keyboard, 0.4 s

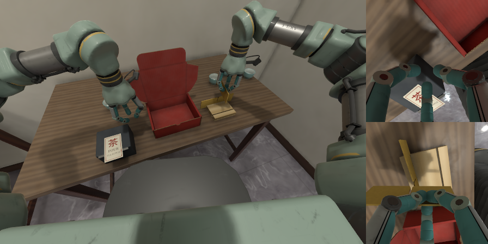R 191 354 456, 0 100 0, -40 0 -92, 0, tips 0 -8 146, 6 3 145, -9 5 147. L -198 360 305, 0 100 0, 100 0 9, 23, tips 0 20 147, 17 -10 146, -17 -10 146. Base. Camera 492, 0 80 60, 100 0 0

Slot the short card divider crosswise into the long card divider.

R> f10 w1 q8 thumb 1 1 -1 index 1 -5 -1 middle 1 2 0
